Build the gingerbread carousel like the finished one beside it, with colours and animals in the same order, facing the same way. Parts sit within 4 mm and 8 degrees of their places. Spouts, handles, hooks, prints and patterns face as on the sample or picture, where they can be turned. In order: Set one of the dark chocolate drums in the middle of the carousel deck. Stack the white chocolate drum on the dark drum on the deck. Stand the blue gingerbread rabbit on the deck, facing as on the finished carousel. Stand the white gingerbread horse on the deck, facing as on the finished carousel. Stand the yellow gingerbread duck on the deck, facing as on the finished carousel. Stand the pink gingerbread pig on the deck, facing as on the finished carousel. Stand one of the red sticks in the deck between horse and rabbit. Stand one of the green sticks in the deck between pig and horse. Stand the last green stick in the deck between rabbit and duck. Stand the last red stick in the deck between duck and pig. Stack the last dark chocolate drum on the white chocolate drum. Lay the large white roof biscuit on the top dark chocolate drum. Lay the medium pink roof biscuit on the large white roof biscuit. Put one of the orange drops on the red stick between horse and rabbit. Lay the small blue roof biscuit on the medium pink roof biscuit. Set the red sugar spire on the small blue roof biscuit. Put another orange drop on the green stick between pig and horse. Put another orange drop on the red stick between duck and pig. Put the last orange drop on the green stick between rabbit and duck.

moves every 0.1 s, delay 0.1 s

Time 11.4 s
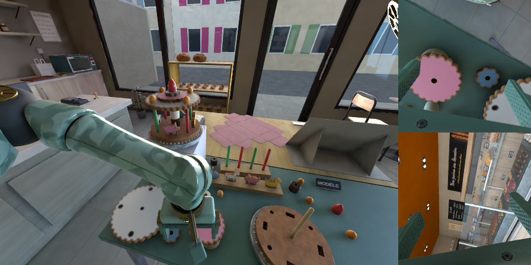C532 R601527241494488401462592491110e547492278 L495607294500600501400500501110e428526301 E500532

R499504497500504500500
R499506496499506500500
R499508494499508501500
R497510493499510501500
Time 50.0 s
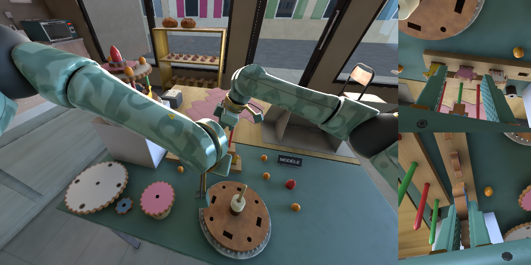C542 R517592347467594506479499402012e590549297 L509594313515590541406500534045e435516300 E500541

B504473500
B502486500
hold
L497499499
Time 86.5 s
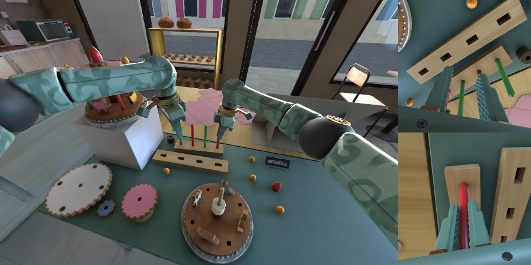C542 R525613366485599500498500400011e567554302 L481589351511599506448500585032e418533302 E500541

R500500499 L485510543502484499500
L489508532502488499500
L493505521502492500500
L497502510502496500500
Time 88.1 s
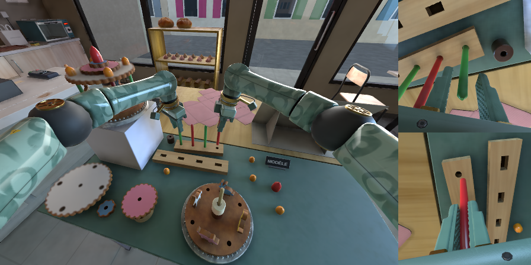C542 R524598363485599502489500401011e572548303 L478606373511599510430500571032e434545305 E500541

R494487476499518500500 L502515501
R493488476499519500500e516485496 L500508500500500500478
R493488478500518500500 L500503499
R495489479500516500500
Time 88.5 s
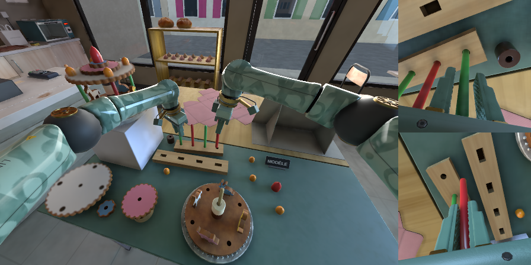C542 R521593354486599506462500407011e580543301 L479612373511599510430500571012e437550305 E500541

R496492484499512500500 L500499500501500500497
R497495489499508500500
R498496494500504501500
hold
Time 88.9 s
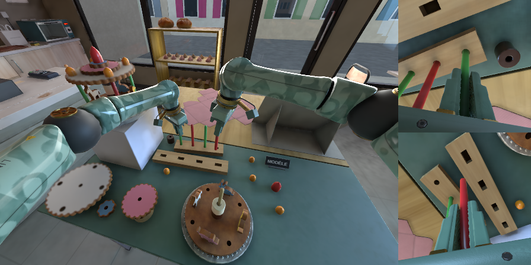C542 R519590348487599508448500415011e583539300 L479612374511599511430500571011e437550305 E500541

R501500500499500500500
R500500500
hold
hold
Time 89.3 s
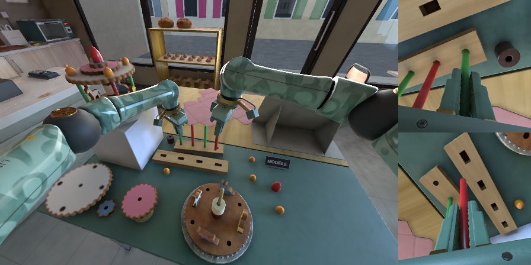C542 R519590348487599507448499415011e584538300 L479612374511599511430500571011e437550305 E500541

hold
R499501494500497500500 L500495499
R497503487500494500500 L500488499
R494505478500490500500 L500479499
R493508470500487500500 L500473497
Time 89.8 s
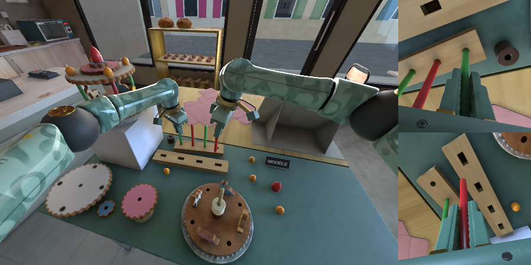C542 R519591345487599506451499413011e585539299 L479609373511599511430500571011e437548305 E500541

R492509465500485500500 L500469489e484479499
R491510464500483500500 L501469479e475475497
R490510463500483500500 L499470467
R491510463500483500500 L499471458
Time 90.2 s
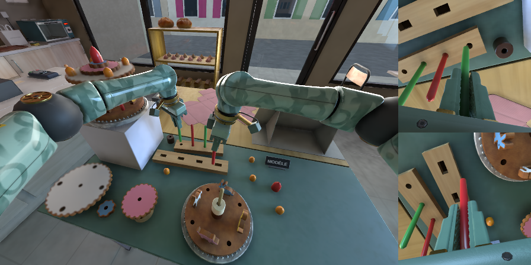C542 R515595331486599504472500404011e588542298 L479597369511599512430499571011e430540305 E500541

R492509464500483500500 L500471454
R492509467500485500500 L500472453
R494507475500489500500 L500474454
R496504484499493500500 L500476458
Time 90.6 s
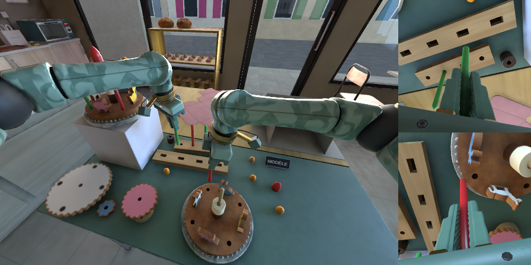C542 R511600316485599501496500400011e589545298 L479585351511599512430499571011e415530300 E500541

R498501492499496500500 L500481468
R500500497 L500488479
L501494489
hold
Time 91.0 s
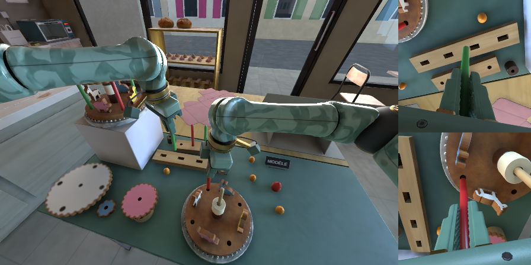C541 R510601312485599499503499400011e589546298 L479577337511599512430499571011e409523296 E500541

L500500499499500500500
hold
hold
R500501500
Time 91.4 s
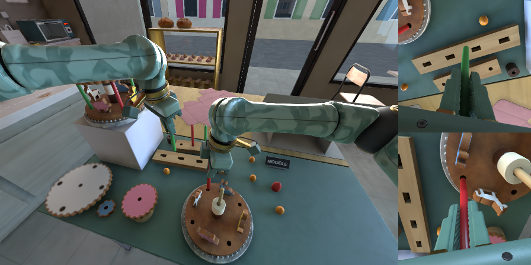C542 R510601312485599499503499400011e589546298 L479576336511599511430500571011e409522296 E500541

R500502500
R499504499
R499505499
R500505500
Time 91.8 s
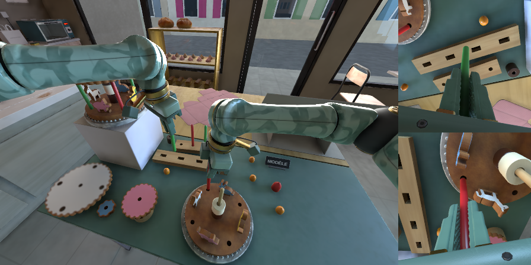C542 R510602312485599499503499400011e588547298 L479576336511599511430500571011e409522296 E500541

R500505500
R500505499
R500505499
R500505500
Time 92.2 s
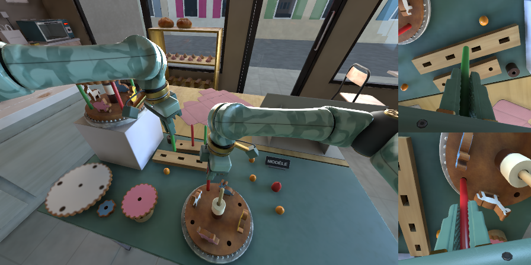C542 R510604312485599499503499400011e588548298 L479576336511599511430500571011e409522296 E500541

R500505500
R500505499
R500505499
R500505500
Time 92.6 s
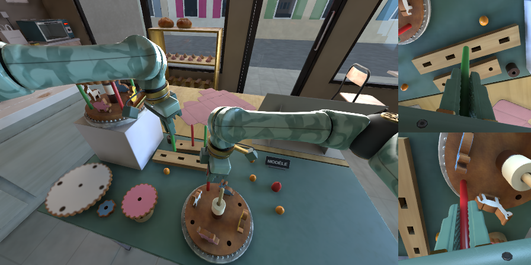C542 R510607312485599499503499400011e588550298 L479576336511599511430500571011e409522296 E500541

R500505500
R500505499
R500503499
R500501500
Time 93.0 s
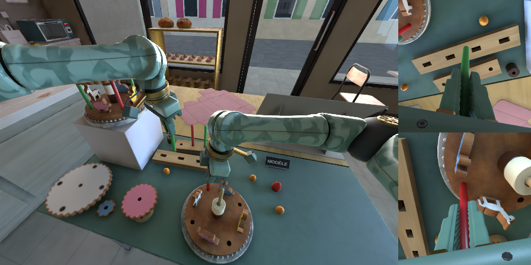C542 R510609312485599499503499400011e588552298 L479576336511599511430500571011e409522296 E500541

hold
hold
R500500499500500500514
hold
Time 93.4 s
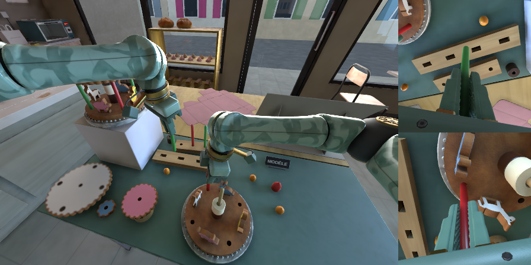C542 R510610312485599499503499400011e588552298 L479576336511599511430500571011e409522296 E500541

hold
hold
R500498500 L501499497
R501493500 L503499490500501500500
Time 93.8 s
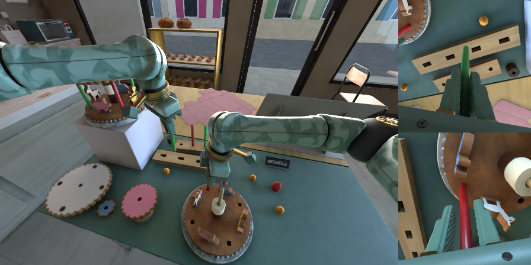C542 R510610312485599499503499400025e588552298 L479576336511599511430500571011e409522296 E500541

R502485500 L506499481
R503476500 L511499468500502500500
R504470499500501500500 L515499457500504500500
R505466500500502500500 L516499451500505500500
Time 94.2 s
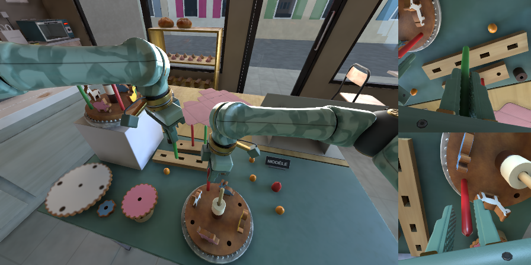C542 R511602312485599499503499400025e589548298 L482576325511599511432500573011e408521295 E500541

R504465504500505500500 L517500449500504500500
R502470512500509500500 L517500449499504500500
R502478522500513500503 L518500450499504500500
R501488535500516500500 L517502452499504500500
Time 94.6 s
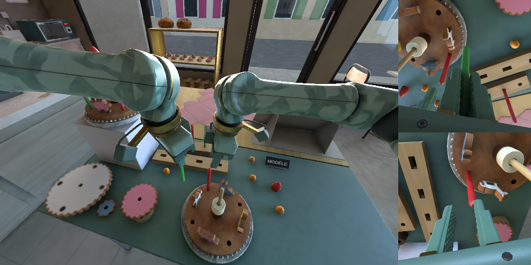C541 R512588316485599501493499400025e590538297 L489576304512599510437499577011e410515294 E500541

R501496543500517500500 L515508457500505500500
R501499546500517500500 L511520468499505500500
R501499547501518500500 L507532480499505499500
R501500548501518500500 L503541490499504499500
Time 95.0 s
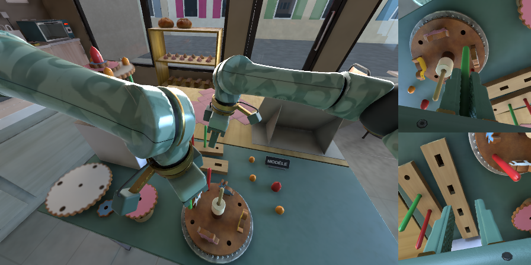C541 R513586335485599504468499405028e586535299 L495583288512599510442499581011e418513296 E500541

R501500548501518500503 L501541497500503500500
R501501547501517500500 L500532499500503500500
R502504543501517500500 L500520499
R501511534501517500500 L500508499
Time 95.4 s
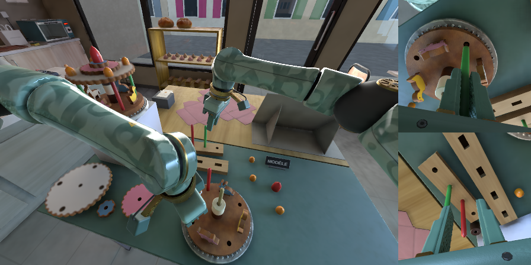C542 R514586355487599508444499417031e576535301 L495599287512599509446500584011e422524301 E500541

R501517524501515500500
R501518512501511500500 L500499500
R500514504501507500500
R500508500
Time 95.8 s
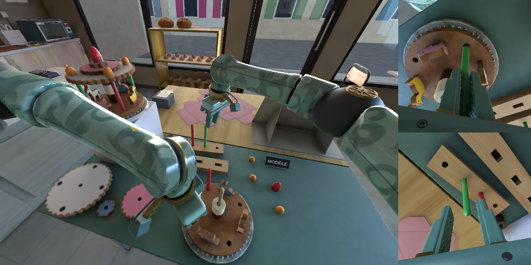C542 R515593364489599510429499430031e568539303 L495600287513599509446500584011e422525301 E500541

R500502500
hold
hold
L500500499
L500501500
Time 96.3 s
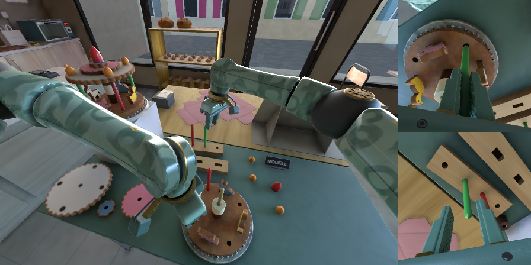C542 R515594364489599511428500431031e568540303 L495600287513599509446500584011e422525301 E500541

L500503500
L500504500
L500505499
L500505499
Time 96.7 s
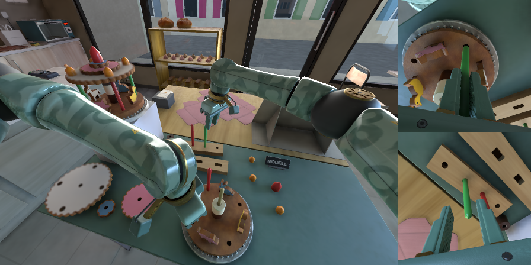C542 R515594364489599511428500431031e568540303 L495602287513599509446500584011e422526301 E500541

L500505499
L500505500
L500505500
L500505499
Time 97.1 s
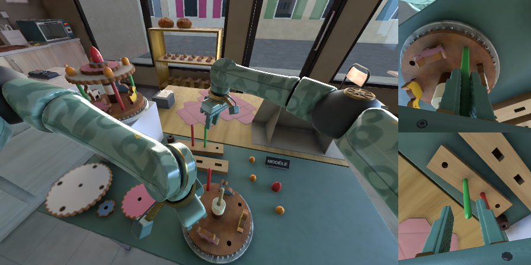C542 R515594364489599511428500431031e568540303 L495604287513599509446500584011e422528302 E500541

L500505499
L500505499
L500505500
L500505500
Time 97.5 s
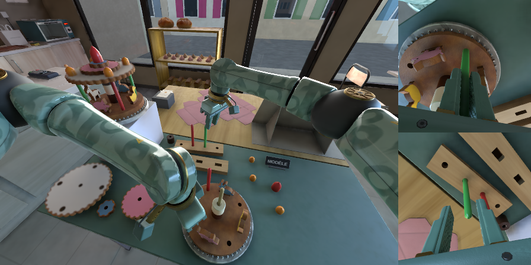C542 R515594364489599511428500431031e568540303 L495606287513599509446499584011e423530302 E500541

L500505499
L500505499
L500503499
hold
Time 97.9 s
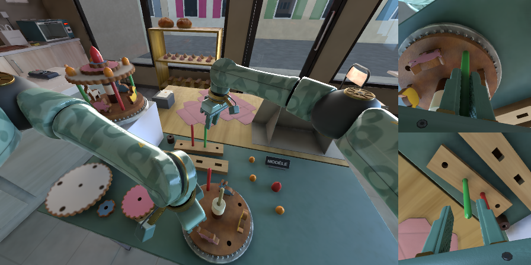C542 R515594364489599511428500431031e568540303 L495609287513599509446499584011e423532303 E500541

hold
L500500500
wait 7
L500500499500500500514
hold
hold
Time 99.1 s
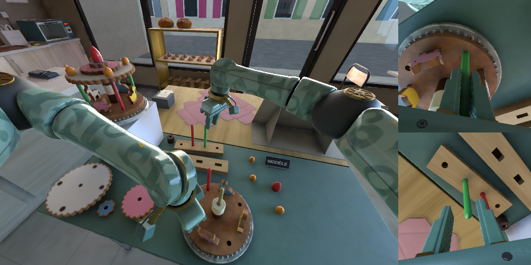C542 R515594364489599511428500431031e568540303 L495609287513599509446500584024e423532303 E500541

L500499500
hold
R498501501 L499494499
R496504503 L499488498
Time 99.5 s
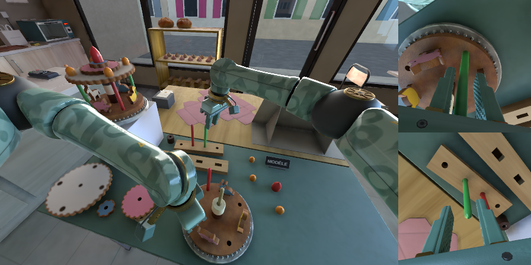C542 R515594364489599511428500431031e568540303 L495609287513599509446500584025e423532303 E500541

R494510505 L497478497
R492516506 L496469497
R493523505 L496463497500499500500
R495527504 L496460499500498501500
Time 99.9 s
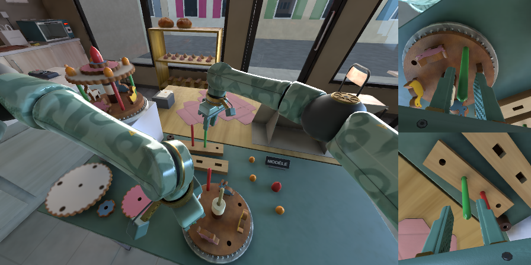C542 R513599366489599511428499431031e563543303 L494599286513599509446500584025e421525301 E500541

R496527503 L493462506499497501500
R497524502 L490468515499495501500
R498516502 L483480528499494502500
R499509501500500500478 L478491539499494502503
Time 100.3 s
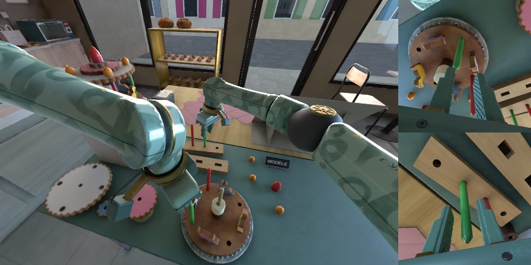C542 R511610368489599511428500430031e558549303 L491583289512599509442500581025e415513295 E500541

R500504500 L476498543499495502500
R500501500 L477500541499495502500
L482500532499495501500
L488500521500497501500
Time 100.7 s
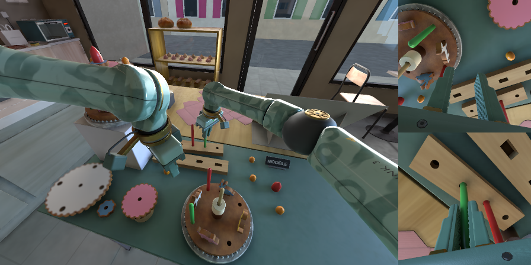C542 R511613369489599511428500430011e557551303 L481581306508599507435500576028e406516292 E500541

R500500499501500500497 L493500511
hold
hold
hold
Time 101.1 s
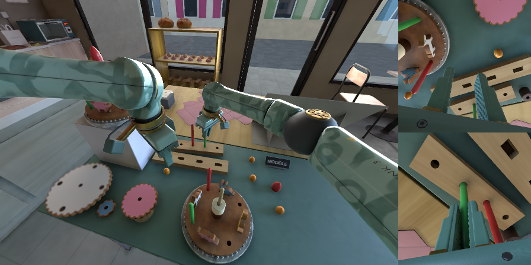C542 R511613369489599512428501430011e558551303 L478581312507599507433500575028e404517292 E500541

hold
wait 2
R500495499
R500488499
R500479499
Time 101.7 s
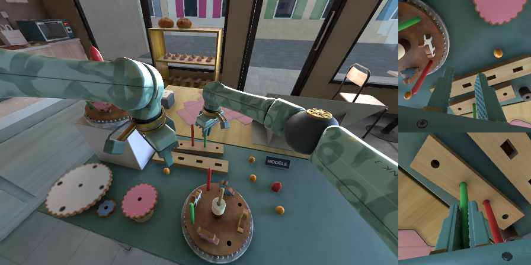C542 R511611368489599511428500430011e558551303 L478581312507599507433500575028e404517292 E500541

R500472497
R500469489
R499469480e521478500
R500472470
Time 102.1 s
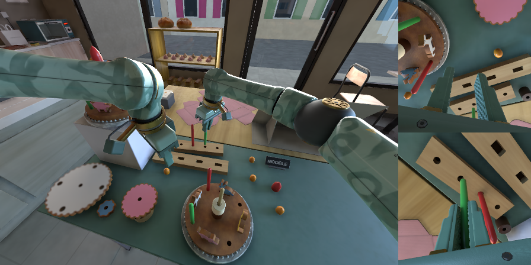C542 R510600365489599512428500430011e561545303 L478581312507599507433500575028e404517292 E500541

R500475464
R501482469
R501488479
R500494489
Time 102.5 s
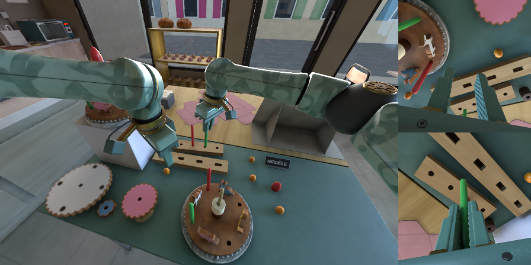C541 R510591353489599512428500431011e572537302 L478581312507599507433500575028e404517292 E500541

hold
hold
hold
B500500499
B500500490
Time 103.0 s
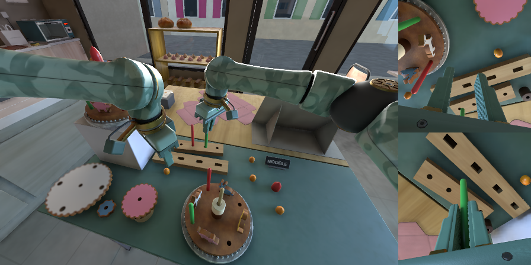C542 R510590351489599511428500431011e574535302 L478581312507599507433500575028e404517292 E500541

B500500473
B500500456
B500500445
B500500441
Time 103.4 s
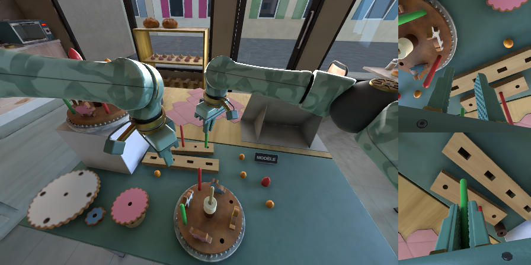C542 R510590351489599511428500431011e572535303 L478581312507599507433500575028e402517290 E500541

B500500445
B500500456
B500500473
hold
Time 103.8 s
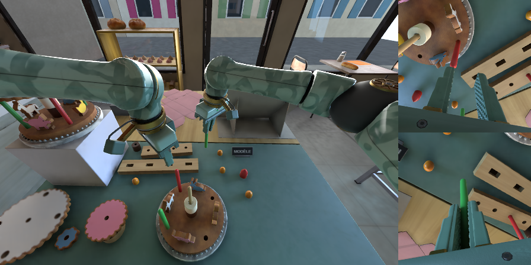C542 R510590351489599511428500430011e573535303 L478581312507599507433499575028e403517291 E500541

hold
hold
hold
hold
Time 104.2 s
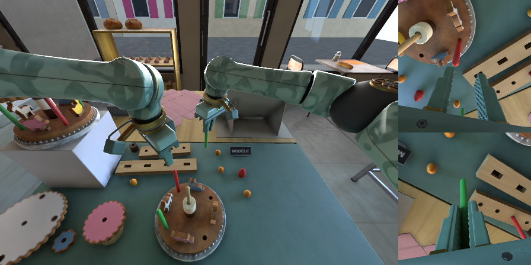C542 R510590351489599511428500430011e574535302 L478581312507599507433499575028e404517292 E500541

L497501506500501500500
L492502514500502501500
L486504524499503501500
L481506533499504501500
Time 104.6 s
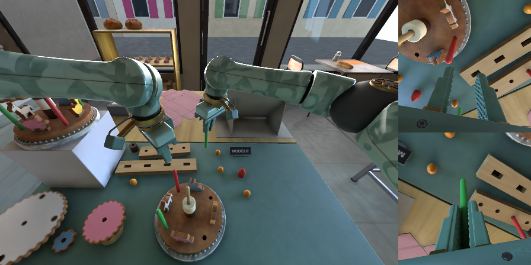C542 R510590351489599511428500431011e574535302 L476582317507600507435499576028e404519292 E500541

L478507538499505502500
L476507540499505502500
L476507541499505502500
L477507542499506502503
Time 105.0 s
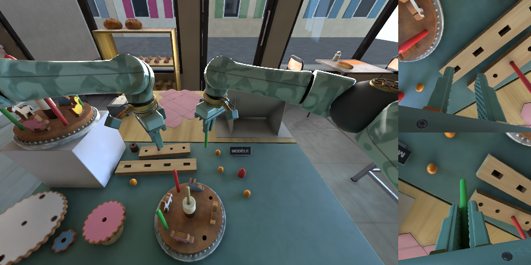C542 R510590351489599511428500431011e574535302 L466585334505600503441500580028e402525293 E500541

L477507542500506502500
L477507542500505503500
L477507540500505503500
L479506537500505502500
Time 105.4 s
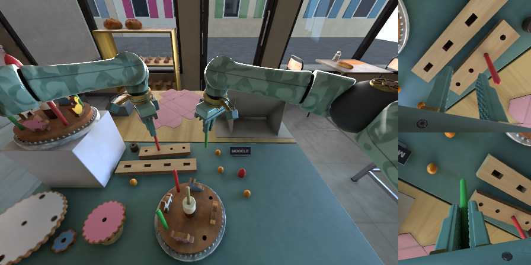C542 R510590351489599511428500431011e574535302 L456588352502600501448500585031e406530297 E500541

L484505528500503501500
L491503518500502501500
L496500508
L499499502
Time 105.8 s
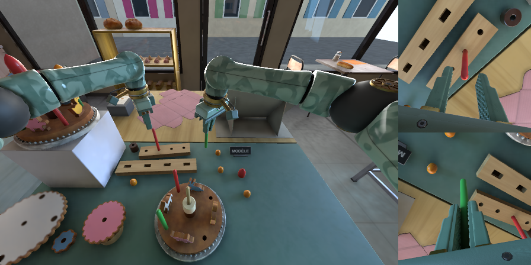C542 R510590351489599511428500431011e574535302 L450590363501600500452501587031e413535300 E500541

hold
hold
L503504501
L505509502
L506516503
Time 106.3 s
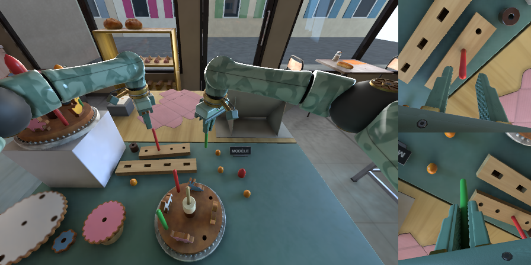C542 R510590351489599511428500430011e574535302 L450591363500600500452500587031e414535301 E500541

L506520504
L504524502
L502524501
L500521500501500500500
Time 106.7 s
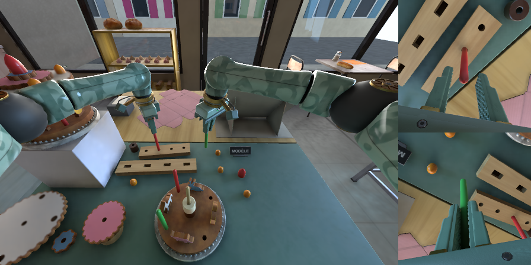C542 R510590351489599511428500431011e574535302 L453600365500600500452500588031e417540302 E500541

L500516499
L500510499
L500506499
hold
